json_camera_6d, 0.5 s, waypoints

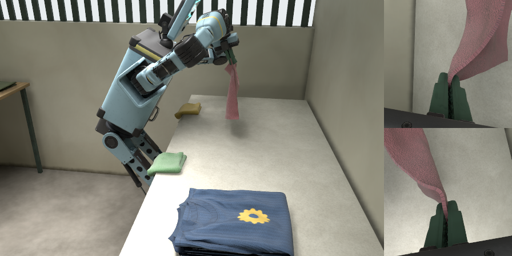R 187 -311 1545, 35 82 45, 91 -18 -38, 3. L 224 -355 1761, 54 84 8, -76 44 48, 3. Base. Camera 1540, 0 -91 -41
{"right": {"position": [0.187, -0.311, 1.545], "rotation": [0.233, -0.537, 0.810, 0.908, -0.179, -0.380], "gripper": 0.003}, "left": {"position": [0.224, -0.355, 1.761], "rotation": [-0.363, 0.318, -0.876, -0.758, 0.445, 0.476], "gripper": 0.003}, "base": [0.000, 0.000, 0.000]}

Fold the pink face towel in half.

{"right": {"position": [0.179, -0.303, 1.552], "rotation": [0.127, -0.565, 0.815, 0.926, -0.228, -0.302], "gripper": 0.000}, "left": {"position": [0.213, -0.380, 1.774], "rotation": [-0.253, 0.299, -0.920, -0.870, 0.345, 0.352], "gripper": 0.000}, "base": [0.000, 0.000, 0.000]}
